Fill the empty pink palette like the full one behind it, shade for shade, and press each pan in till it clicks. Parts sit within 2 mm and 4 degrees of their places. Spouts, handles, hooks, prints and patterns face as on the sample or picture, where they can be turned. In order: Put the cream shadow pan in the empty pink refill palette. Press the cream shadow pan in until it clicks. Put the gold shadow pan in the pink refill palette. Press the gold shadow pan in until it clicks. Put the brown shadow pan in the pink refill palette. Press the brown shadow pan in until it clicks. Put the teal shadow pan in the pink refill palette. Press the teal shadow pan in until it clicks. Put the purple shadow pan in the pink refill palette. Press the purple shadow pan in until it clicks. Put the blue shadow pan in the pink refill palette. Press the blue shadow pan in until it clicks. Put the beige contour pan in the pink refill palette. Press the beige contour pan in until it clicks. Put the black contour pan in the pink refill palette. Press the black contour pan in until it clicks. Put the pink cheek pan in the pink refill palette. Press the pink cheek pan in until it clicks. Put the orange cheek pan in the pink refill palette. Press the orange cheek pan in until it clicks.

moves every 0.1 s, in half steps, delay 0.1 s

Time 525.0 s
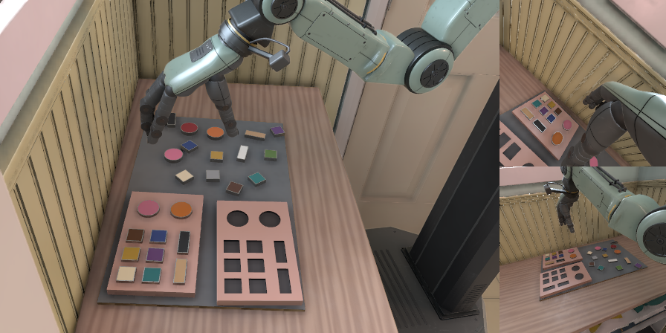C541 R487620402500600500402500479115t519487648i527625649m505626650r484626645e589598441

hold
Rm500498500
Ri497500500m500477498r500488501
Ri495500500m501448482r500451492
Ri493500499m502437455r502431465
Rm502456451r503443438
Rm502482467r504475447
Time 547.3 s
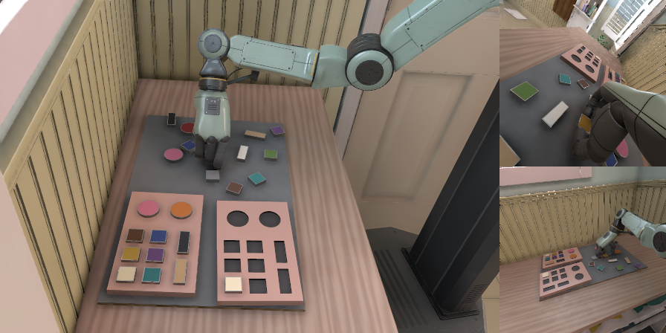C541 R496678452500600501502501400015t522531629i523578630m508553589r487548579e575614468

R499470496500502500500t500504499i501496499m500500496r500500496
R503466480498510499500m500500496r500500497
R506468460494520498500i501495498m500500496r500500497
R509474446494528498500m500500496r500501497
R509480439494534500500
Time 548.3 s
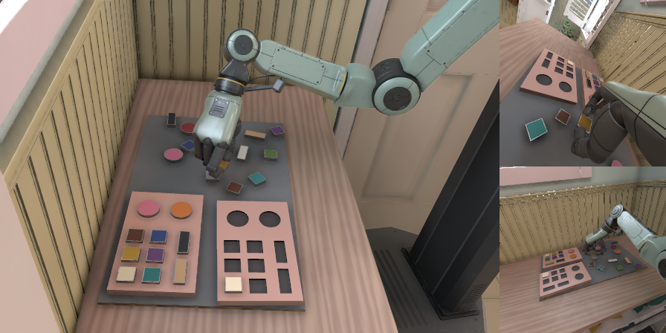C541 R499667430500600492462493408013t523533629i524578631m508553578r487550570e591625460

R510494436492534499500
R512496436492534499500
R512496436492534499500
R510494438492534499500
R510496438492534499500
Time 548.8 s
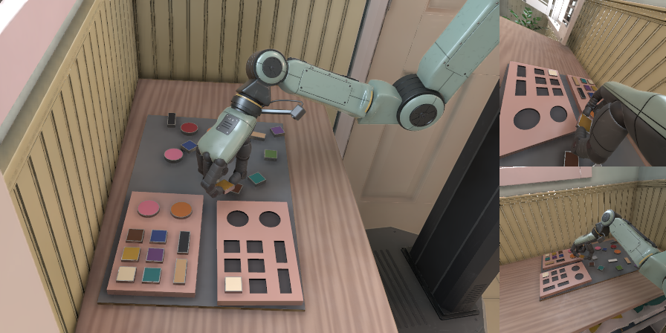C541 R502665412499599486433488426013t523533629i524578631m508553578r486550569e603630454

R510498436492534499500
R510498436492534499500
R510498436492534499500
R510498436492534499500
R512502436492534499500
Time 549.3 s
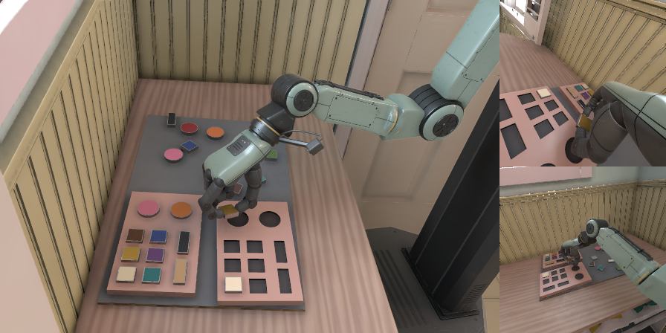C541 R505664394494598480413485453013t523533629i524578631m508553578r486550569e612632450

R512502438494534500500
R511504440494532498500
R508506441492530497500
R506512453494524500500
R505516468496518501500
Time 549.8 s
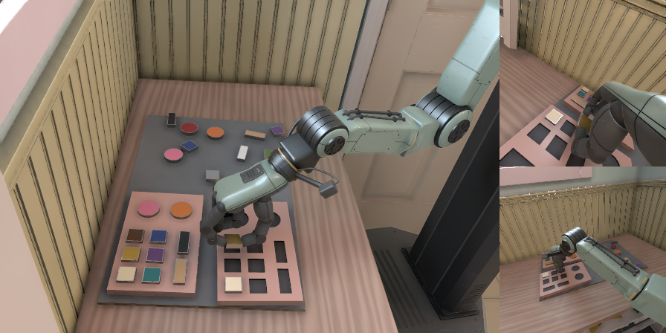C541 R507665376489596476403485484013t523533629i524578631m508553578r486550569e614632444

R504512484
R501508496
hold
hold
hold
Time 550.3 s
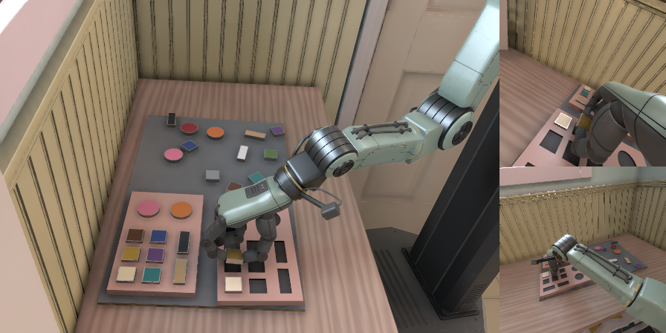C541 R508668372487596475402484492013t523533629i524578631m508553578r486550569e614631442

hold
hold
R499510502501500498500
R499520502
R499520502501502498500
R499514502
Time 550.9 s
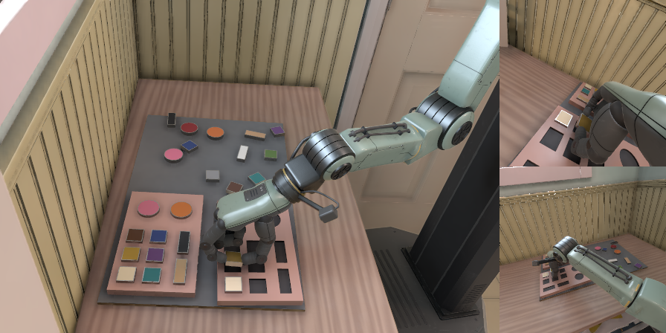C541 R508671372488596476401485492013t523533629i524578631m508553578r486550569e614631442

R500508500
R500506500
R502504501
R503502503t500502499i500496499
R503500503t500501500i500499500
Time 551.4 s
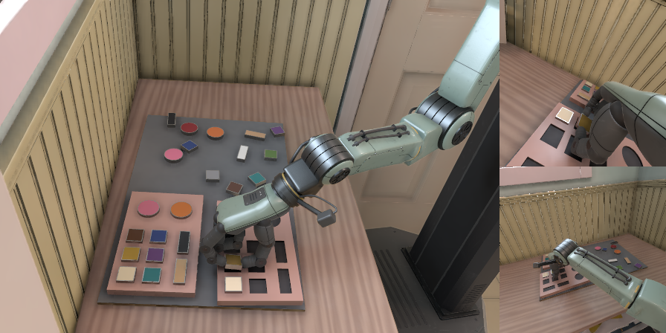C541 R508673373488596476401486493013t523533629i523578631m508553578r486550569e614631442

R501500504t500499500i500501500
hold
Rt500499500
Rt500498500i500501500
Rt500496500i500503500
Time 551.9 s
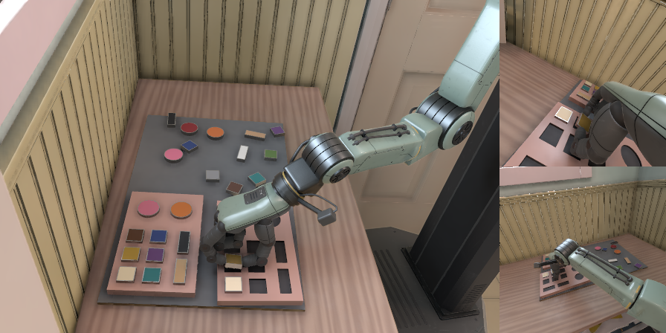C541 R508673373488596476401486493015t523532629i523579631m508553578r486550569e615632443

Rt500496500i500505500
Rt500498500m500500501r500500501
hold
hold
R501490498506500494500
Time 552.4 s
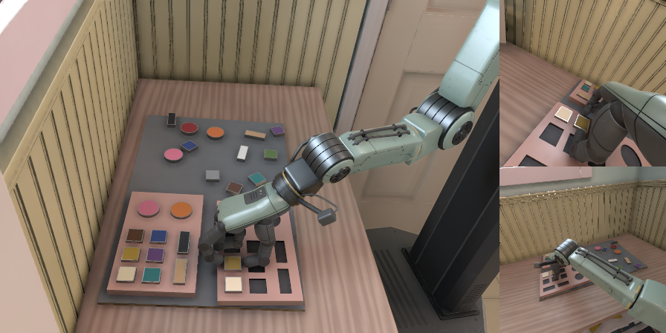C541 R508673373488596476401486493022t523528629i523584631m508553579r486550570e615632443

R504480499516500486500
R517484500521500482500m500499504r500499503
R529494502525500477500m500500507r500499506
R526498503525500477500i499499499m500500507r501499506
R516502502523500478500m500500505r501499506
